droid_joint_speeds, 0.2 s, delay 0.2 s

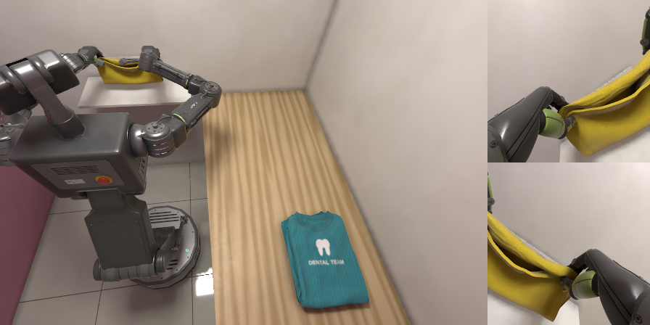R joints 81 37 -74 102 27 -66 67, 636 -110 326, 50 9 -86, 86 6 50, 1, tips 22 44 123, 22 62 127, 4 58 125, -12 51 121, -27 54 109. L joints 68 33 -56 104 21 -73 56, 630 113 327, 50 -8 -86, -86 4 -51, 2, tips 17 -44 122, 19 -62 126, 4 -60 127, -13 -52 122, -27 -53 110. Torso joints 462. Base. Camera -474 -392 1020, 55 -13 -82, -13 -99 7

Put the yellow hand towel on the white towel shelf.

[0.02, -0.15, -0.05, -0.41, 0.02, 0.24, -0.10, 1.00, 0.000, 0.000, 0.000, 0.000, 0.000, 0.000, 0.000, 0.000, 0.000, 0.000, 0.000, 0.000, 0.000, 0.000, 0.000, 0.04, -0.12, -0.01, -0.39, 0.00, 0.24, -0.12, 1.00, 0.000, 0.000, 0.000, 0.000, 0.000, 0.000, 0.000, 0.000, 0.000, 0.000, 0.000, 0.000, 0.000, 0.000, 0.000, -0.001, 0.000, 0.000, 0.00]
